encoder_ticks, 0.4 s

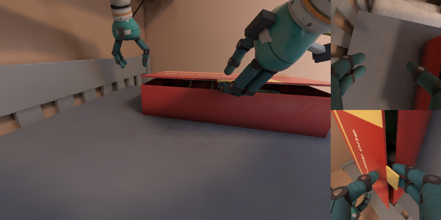R joints 92 66 -70 138 -150 73 101, 511 -78 915, 74 30 -61, -65 10 -75, 21, tips 0 -20 146, 12 18 147, -12 19 147. L joints 107 51 -69 63 -105 73 -53, 741 209 926, 43 0 -90, -1 -100 0, 65, tips 0 42 146, 12 -40 147, -12 -40 147. Torso joints 401. Base. Head 8 22. Camera 190 13 965, 92 13 -37, 14 -99 0
3095,2798,1248,3623,342,2884,3198,21,0,-20,146,12,18,147,-12,19,147,3267,2628,1264,2760,854,2883,1441,65,0,42,146,12,-40,147,-12,-40,147,401,0,0,2048,2138,2298

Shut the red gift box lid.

3080,2792,1242,3619,322,2881,3199,21,0,-20,146,12,18,147,-12,17,147,3267,2628,1264,2760,854,2883,1441,66,0,42,146,12,-41,147,-12,-41,147,401,0,0,2048,2138,2298
